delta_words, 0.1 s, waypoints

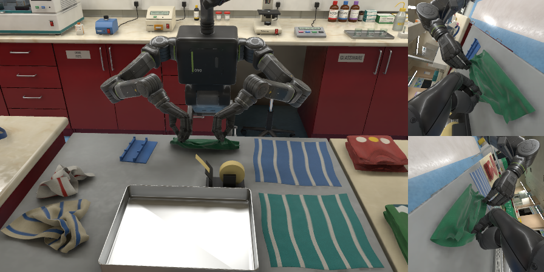R -94 658 1107, 1 92 -40, 100 -4 -8, 0, tips 7 53 118, 18 51 124, 3 62 127, -12 51 122, -28 53 110. L 69 653 1093, -6 91 -40, 100 5 -3, 0, tips 15 -52 119, 23 -59 126, 4 -51 122, -12 -51 121, -28 -53 109. Base. Camera 1520, 0 51 86, 100 0 0

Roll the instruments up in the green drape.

R left 3 up 6 away 9 tipnear 9 cw 3 tipright 1t512520489i501485493m502484493r500501500l500501500 L right 4 up 4 away 10 tipnear 9 ccw 3 tipleft 2t505479487i496521491m501503499r500499500l500499500 B501500500
